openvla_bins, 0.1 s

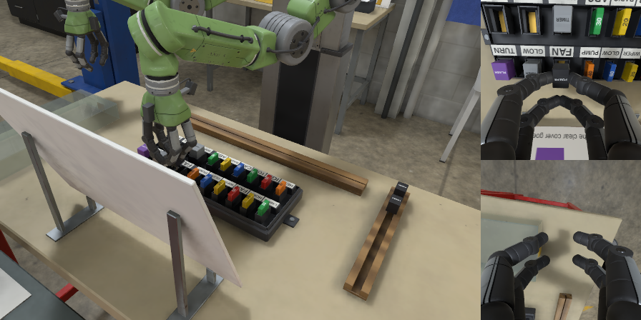R -437 -284 1055, -3 80 59, 39 -54 75, 32, tips 18 -24 146, 18 24 146, -18 24 146, -18 -24 146. L -145 -8 741, -3 80 59, 84 35 -42, 14, tips 19 15 145, 18 -16 146, -18 -5 145, -18 3 145. Base. Camera 530, 4 -80 -59

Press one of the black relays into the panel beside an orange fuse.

128 128 128 128 128 128 66 128 128 128 128 128 128 128 128 128 128 128 128 128 128 128 128 128 128 0 128 128 128 128 128 128 128 128 128 128 128 128 128 128 128
